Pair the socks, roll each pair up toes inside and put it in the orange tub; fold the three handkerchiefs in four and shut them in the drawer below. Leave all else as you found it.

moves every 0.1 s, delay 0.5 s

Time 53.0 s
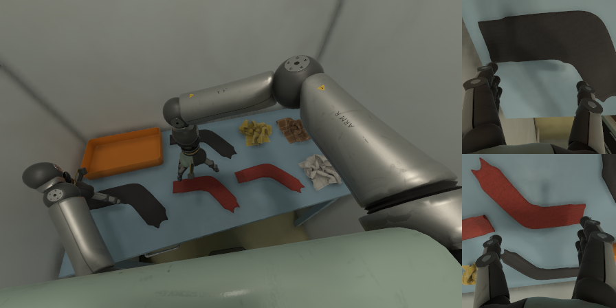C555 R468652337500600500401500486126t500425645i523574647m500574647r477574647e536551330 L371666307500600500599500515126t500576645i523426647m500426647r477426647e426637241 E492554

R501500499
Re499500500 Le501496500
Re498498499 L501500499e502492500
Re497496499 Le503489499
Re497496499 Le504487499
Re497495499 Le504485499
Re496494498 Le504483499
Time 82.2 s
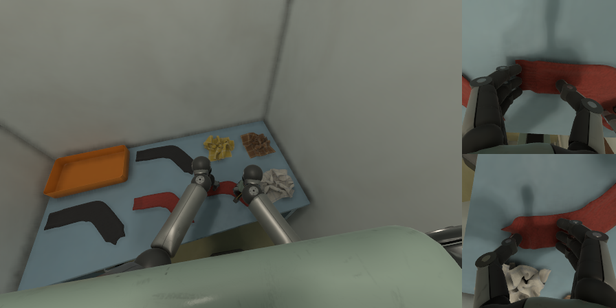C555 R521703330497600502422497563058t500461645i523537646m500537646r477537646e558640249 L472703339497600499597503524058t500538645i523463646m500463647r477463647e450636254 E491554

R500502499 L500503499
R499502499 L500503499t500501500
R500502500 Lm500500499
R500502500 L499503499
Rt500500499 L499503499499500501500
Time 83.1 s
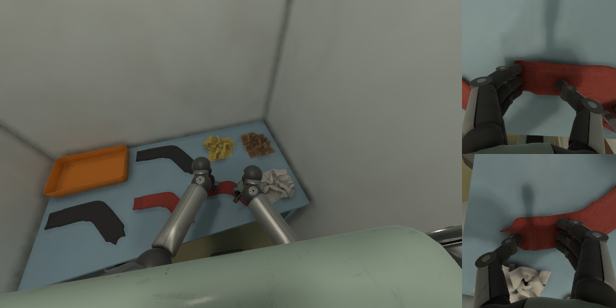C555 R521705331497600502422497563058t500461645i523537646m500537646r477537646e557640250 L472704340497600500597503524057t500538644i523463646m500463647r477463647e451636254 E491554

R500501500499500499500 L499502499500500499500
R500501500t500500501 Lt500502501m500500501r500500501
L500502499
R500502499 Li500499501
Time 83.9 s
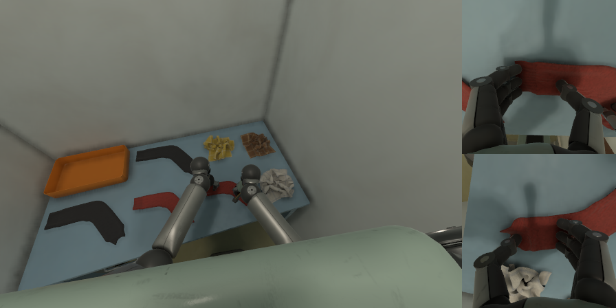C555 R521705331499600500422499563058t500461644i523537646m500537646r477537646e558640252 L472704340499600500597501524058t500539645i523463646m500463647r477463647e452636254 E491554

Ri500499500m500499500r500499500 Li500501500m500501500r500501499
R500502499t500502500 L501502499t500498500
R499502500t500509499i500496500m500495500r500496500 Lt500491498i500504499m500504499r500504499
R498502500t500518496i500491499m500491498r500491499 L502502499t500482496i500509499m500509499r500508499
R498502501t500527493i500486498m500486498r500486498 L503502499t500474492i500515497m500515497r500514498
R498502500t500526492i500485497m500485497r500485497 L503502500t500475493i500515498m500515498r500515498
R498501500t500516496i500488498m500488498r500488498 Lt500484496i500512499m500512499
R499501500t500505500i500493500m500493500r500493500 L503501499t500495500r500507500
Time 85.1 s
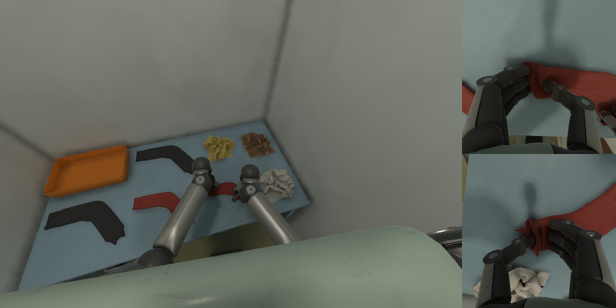C555 R520705331499600500422499563019t500486639i523523644m500522644r477522644e557640252 L473704340499600500597501524019t500515639i523477644m500477644r477478644e452636254 E491554

R498501501t500491504i500504502m500505502r500505502 L502502500t500509504i500497502m500497502r500497502
R498502501t500491503i500505502m500505502r500505502 L502503499t500508502i500497501m500497501r500497501
R498502501t500495502i500502501r500502501 L502503499t500504501i500498501m500498501r500499500
R498503501t500498501i500501500m500501500r500501500 L502503500t500501501i500499501m500499501r500501500
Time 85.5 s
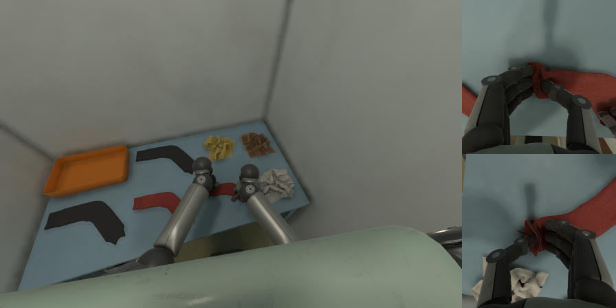C555 R520706332499600501422499563014t500486641i523518644m500518644r477518645e556640253 L474704340499600500597501524015t500514641i523481645m500481645r477481645e453636254 E491554

R498503501t500504499i500498499m500498499r500497499 L502503500t500495499i500503500m500503500r500504499
R498502501t500512496i500494498m500494498r500494498 L503503499t500487496i500507498m500507498r500508498
R498502501t500520492i500490497m500490497r500489497 L503502499t500479491i500512496m500512496r500512496
R498501501t500522491i500488497m500489497r500488497 L502502499t500478490i500513496m500513496r500513496
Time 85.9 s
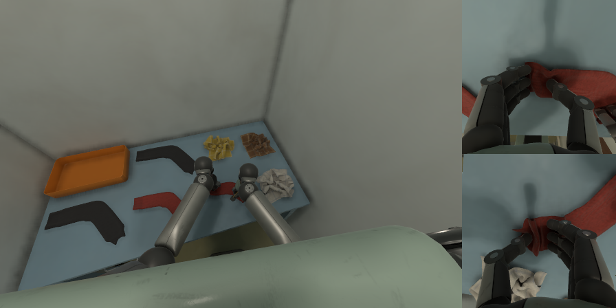C555 R519705333499600501422499563025t500479644i523522646m500522646r477522646e556640254 L475704341499600500597501524027t500522644i523478646m500478646r477477647e453636255 E491554

R498500500t500517493i500490498m500490498r500490498 L502501499t500484493i500510498r500510497
R499500499t500510497i500493499m500493499r500493499 L502500499t500492498m500506499r500506499
R499501499t500504499i500497500m500493499r500497500 L501501499t500498501i500501501m500505500r500501501
Rt500500501i500501501m500495500r500501501 Lt500502503i500498502m500504501r500498502
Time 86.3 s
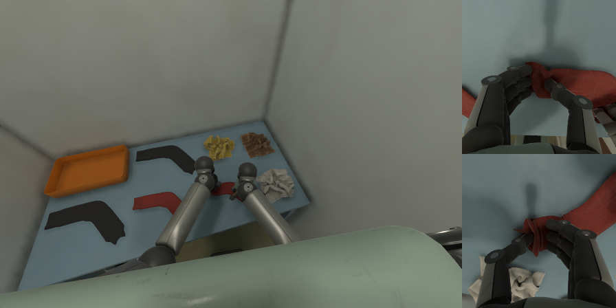C555 R518705334499600500422499563018t500483642i523519645m500519645r477519645e555640255 L476704341499600500597501524017t500516643i523481645m500481645r477482646e453636256 E491554

Rt500498503i500503502m500496501r500502502 Lt500505503i500497502m500503501r500497502
R500502499500500500500t500496503i500504502m500498501r500503502 Lt500506504i500497502m500502501r500497502
Rt500495503i500503502r500503502 Lt500506504m500501501
Lt500505503i500497502m500500501r500498501
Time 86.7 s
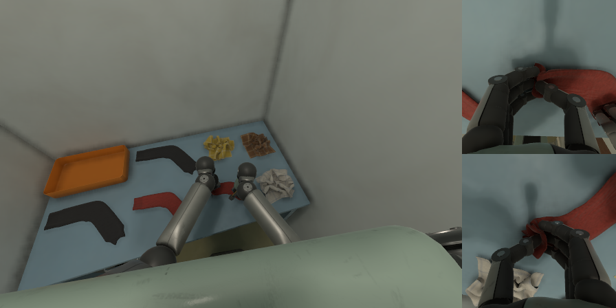C555 R518706334499600500422499563001t500496638i523509643m500514644r477509643e555640255 L476704341499600500597501524000t500503638i523491643m500486644r477492642e454636255 E491554

Rt500496502i500502501m500500501 Lt500504502
Rt500496502r500503501 Lr500499501
Ri500503501m500501501 Lt500504502r500499501
Rt500496502 Lm500499501
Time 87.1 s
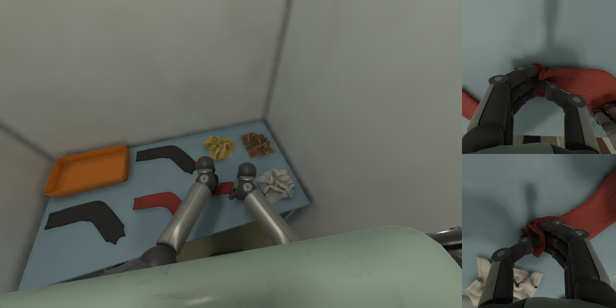C555 R517705334499600501422499563002t500493641i523510644m500513645r477510645e555640255 L476704341499600500597501524001t500506641i523490644m500487645r477490645e454635256 E491554

hold
Ri500502501
R501501498 L500501499
R501498498t500496502 L500499499
R500494499 L500495499
R500490499 L500490499
R500486499 L500486499
R500485499 L500484499
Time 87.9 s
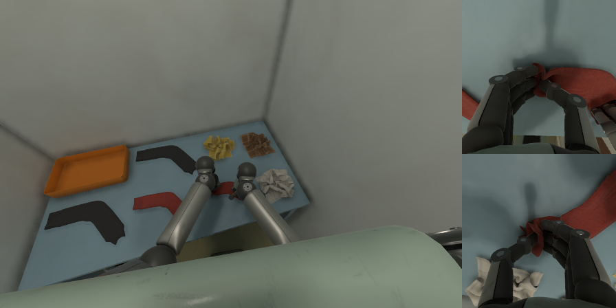C555 R517705334499600501422498563005t500490643i523512645m500513646r477512646e554640255 L476704341499600500597501524005t500510643i523489645m500487645r477488646e454635256 E491554

R500485499t500497500i500502500m500502500r500502500 L499485499t500506500i500496500m500497500r500496500
R500485499t500495500i500504500m500504500r500504500 L499486499m500496500r500495500
R500491499 L500491500
hold
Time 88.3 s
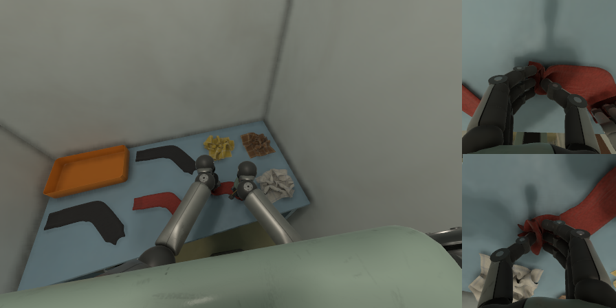C555 R517702333499600501422499563009t500486645i523513646m500513646r477513646e556640255 L476701341499600500597501524008t500512644i523487646m500487646r477488646e453636255 E491554

hold
R501502499t500498500m500501500r500501500 L498502499t500502500i500498500r500499500
R501504498t500495500i500504500m500504500r500505500 L497504498t500505500i500495500m500496500r500495500
R501505498t500492500i500508500m500508500r500508500 L497505498t500508500i500492500m500492500r500492500
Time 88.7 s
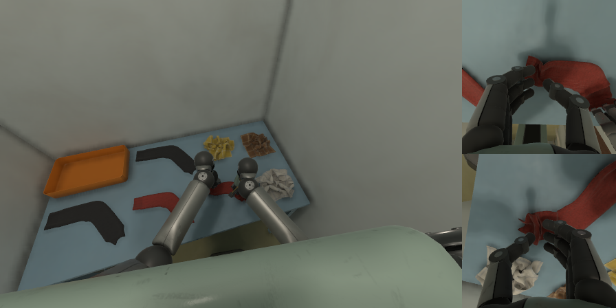C555 R518696334499600501422499563014t500484645i523516646m500516646r477515646e560640257 L476695341499600500597501524015t500517644i523484646m500484646r477485646e451636255 E491554

R501506498t500492500i500508500m500508500r500508500 L498505498t500508500i500492500m500492500r500492500
R501506499 L499506499
R500505499 L500506499
R500505499 L500505499
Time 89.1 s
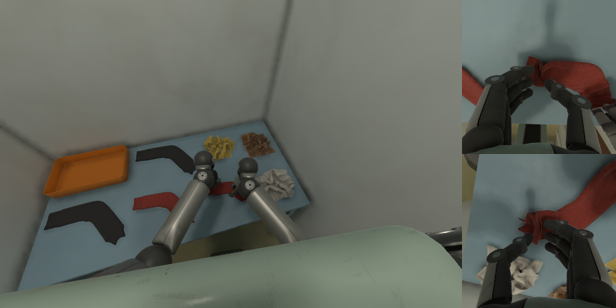C555 R518696334499600501422499563018t500481645i523517646m500517646r477517646e560640257 L476695341499600500597501524018t500518644i523483646m500483646r477483646e451636256 E491554

R500506499 L500506499
R500506499 L500506499
R500506499 L500505499
R500506499 L500505499
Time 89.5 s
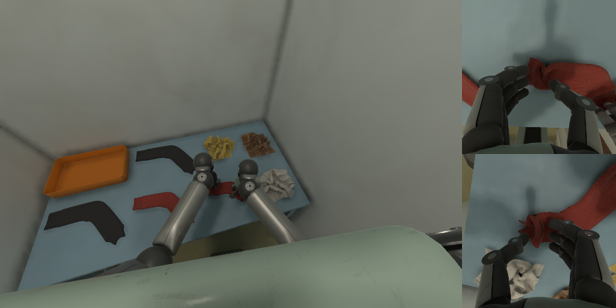C555 R518699333499600501422499563034t500473645i523525646m500525646r477525646e559640255 L475698341499600500597501524034t500526645i523475646m500475646r477475646e451636255 E491554

R500505499 L500506499
R500503499
hold
hold
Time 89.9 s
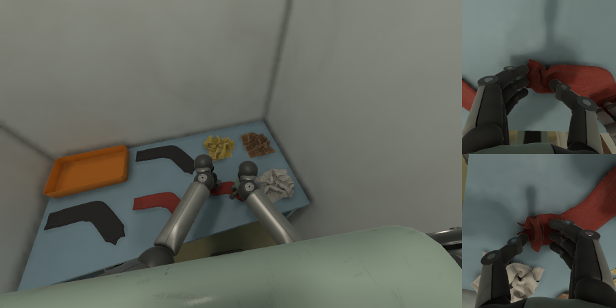C555 R518702333499600500422499563036t500473645i523526646m500526646r477526646e557640255 L475701341499600500597501524035t500527645i523474646m500474646r477474647e452636255 E491554

hold
hold
R500500499 L500500499
L500501499
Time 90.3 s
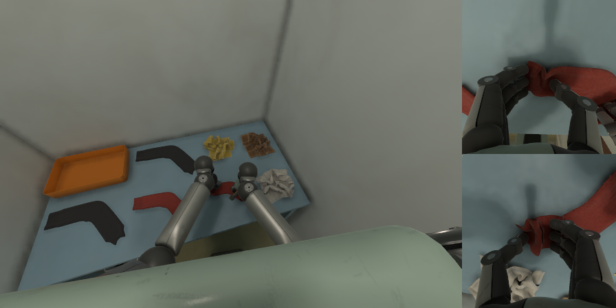C555 R518704333499600500422499563036t500473645i523526646m500526646r477526646e556640254 L475703341499600499597501524035t500527645i523474646m500474646r477474646e453636255 E491554

R500501499 L500501499
L499501499
Rt500506499i500497500m500497500r500497500 Lt500494499i500503500m500503500r500503500
R500501499t500513497i500494499m500494499r500494499 L500501499t500487497i500506499m500506499r500507499
Rt500517495i500492498m500491498r500492498 Lt500483495i500509498m500509498r500509498
Rt500513496r500493498 Lr500508498
Rt500505499i500496500r500496500 Lt500495499i500504500m500504500
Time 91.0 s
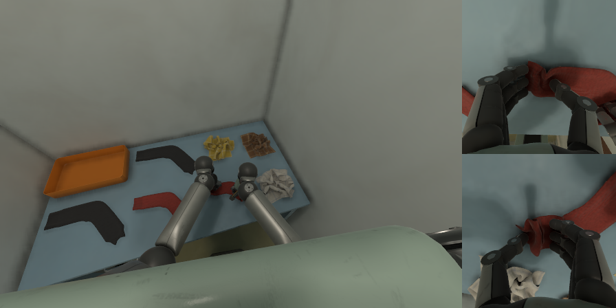C555 R518705333499600501422499563036t500473645i523526646m500526646r477526646e556640254 L475704341499600500597501524035t500527645i523474646m500474646r477474646e453636255 E491554

Rt500499502m500498501 Lt500501502r500502501
Rt500496502i500500501m500500501r500500501 Lt500504503i500500501m500500501r500500501
R500500499t500496502i500500501r500500501 L500500499t500504502m500500501
Lt500503502
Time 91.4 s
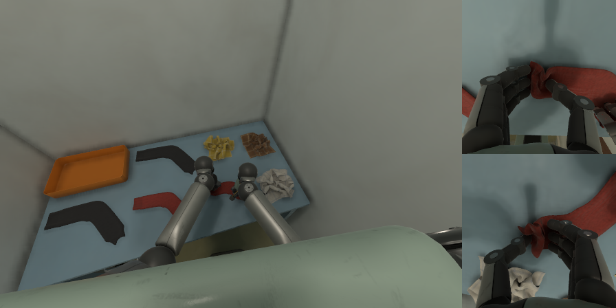C555 R518705333499600501422499563022t500482643i523521645m500521646r477521645e556640254 L475704341499600500597501524021t500518643i523479646m500479645r477479646e453636255 E491554

Rt500497502m500500501 L500501499t500503501r500499501
R500501499m500501501r500501501 Lt500503501i500500501m500499501
Rt500497501i500501500 L500500499t500503501i500499501
R500501499t500496501i500503501m500503501r500503501 Lt500505501i500498500m500497501r500497500
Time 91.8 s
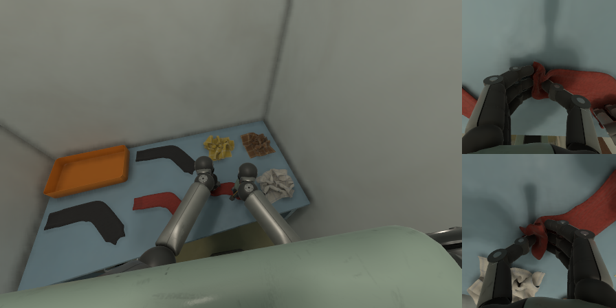C555 R518705333499600501422499563014t500486642i523518645m500517645r477517645e556640254 L475704341499600500597501524013t500514642i523483645m500483645r477484645e453636255 E491554

Rt500493501i500504501m500504501r500504500 Lt500506501i500496500m500496501r500496500
R500500499i500504501m500505501r500505500 Lt500506501m500495501r500495500
Rt500493501i500504500 Lt500506501m500495500
Rt500494501i500504500m500504500 Lt500506501m500496500
Rt500498501i500501500m500501500r500499500 Lt500500501m500501500r500501500
Rt500502500i500498500m500498500 Lt500494499i500503500m500504500r500503500
Rt500509498i500495499m500495499r500496499 Lt500488497i500506499m500508499r500506499
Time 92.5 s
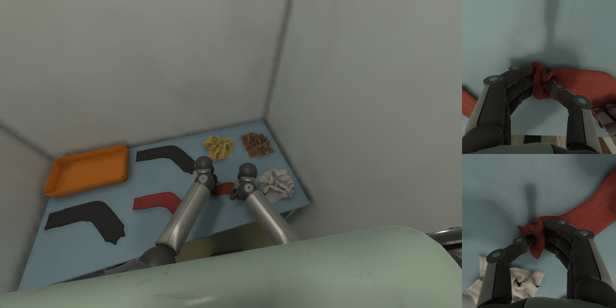C555 R518705333499600501422499563018t500482644i523518646m500518646r477518646e555640254 L475704341499600500597501524018t500518644i523481646m500482646r477482646e453636255 E491554

Rt500515495i500492498m500492498r500493498 Lt500484494i500509498m500509498r500508498
R500500499t500521492i500489497m500488497r500489497 Lt500485494i500509497m500509497r500509497
Rt500516493 Lt500491497i500506499m500506499r500506499
Rt500507498i500494499m500494499r500495499 Lt500499501i500502500m500502500r500502500
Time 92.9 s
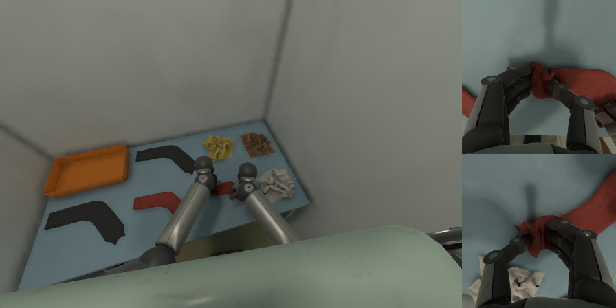C555 R518705333499600501422499563027t500477644i523522646m500522646r477522646e556640254 L475704341499600500597501524027t500522644i523478646m500478646r477478646e453636255 E491554

R500500499t500500502i500498501m500497500r500499501 L500500499t500503503i500499502m500501501r500499502
Rt500497503i500501502m500498500r500502502 Lt500504502
R500501499t500496503 L500501499t500504502m500500501
Rt500496502m500499500 Lt500503502i500499500r500499501
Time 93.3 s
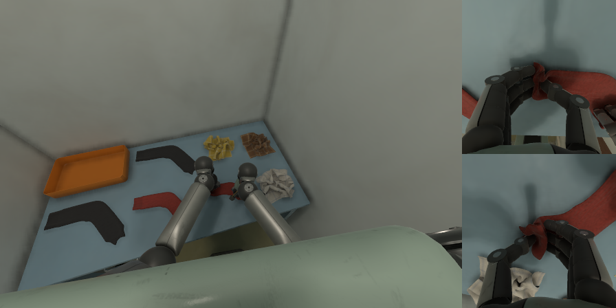C555 R518705333499600501422499563008t500489641i523515645m500515645r477515645e556640254 L475704341499600500597501524005t500509640i523486645m500486645r477486644e453636255 E491554

Rt500496502i500502501m500499501r500501501 Lt500503502i500499500
Rm500500501 L500500499t500503502r500498501
Rt500495502i500503501m500502501r500503501 Lt500504502i500499501m500498501
R500500499t500494502i500505501m500504501r500504501 L500501499t500505502i500498501m500497501r500497501
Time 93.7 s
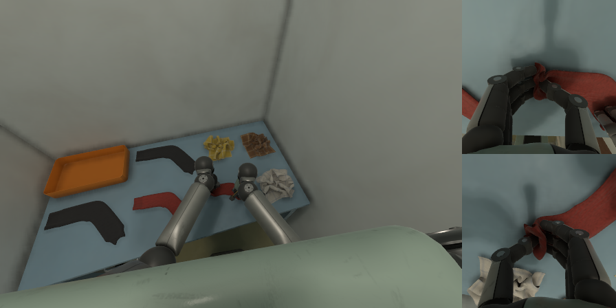C555 R518705333499600501422499563003t500492641i523511645m500512645r477512645e555640254 L475704341499600500597501524005t500510642i523487646m500487645r477487645e453636255 E491554

R500500499500500499500t500493502 Lt500506502
Rt500494502i500505501m500504501r500504501 Lt500506502m500497501r500497501
Rt500494501m500504501 Lt500507502i500499500m500497501
Rt500499500i500501500m500501500r500501500 L500500499t500505502i500501500m500499501r500499501
Rt500504499i500498500m500498500r500498500
Rt500509497i500495499m500495499r500495499
